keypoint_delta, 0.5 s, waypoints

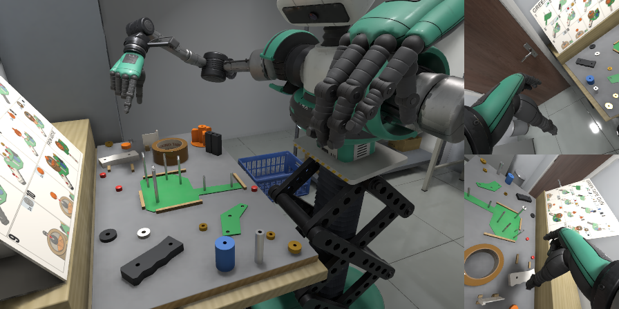R -276 236 817, -14 99 -7, -1 -7 -100, 72, tips 15 -12 123, 16 106 124, 6 44 75, -10 40 66, -21 39 60. L 138 105 296, 0 100 0, 93 0 36, 96, tips 15 12 123, 21 -106 124, 4 -106 125, -13 -107 122, -28 -104 102. Base. Camera 440, 0 43 90, 100 1 0

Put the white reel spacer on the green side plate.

R504491525529497516529510516t500500500i500500500m500500500r500501501l500500500 L500500500 B500500500
